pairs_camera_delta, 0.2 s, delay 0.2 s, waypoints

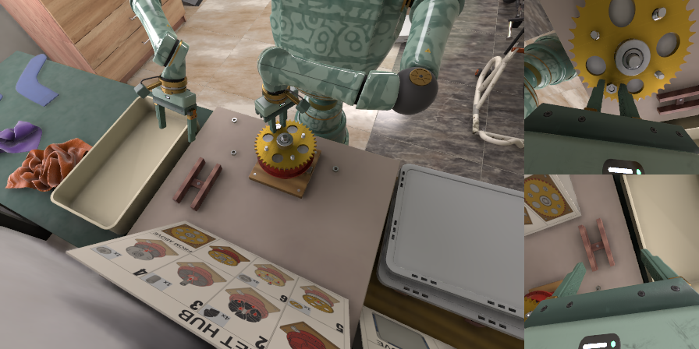R -243 -126 750, -14 78 61, -86 -40 31, 99. L 47 -145 775, 8 49 87, -81 54 -23, 25. Base. Camera 755, -9 -49 -87

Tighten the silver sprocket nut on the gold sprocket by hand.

R: position x=+0 y=+1 z=+0 rotation rx=+0.0 ry=-0.2 rz=-0.8 | L: position x=+0 y=+0 z=+0 rotation rx=+0.5 ry=+2.8 rz=+5.2 grip=-25 | base forward=+0 left=+0 turn_left=+0.0
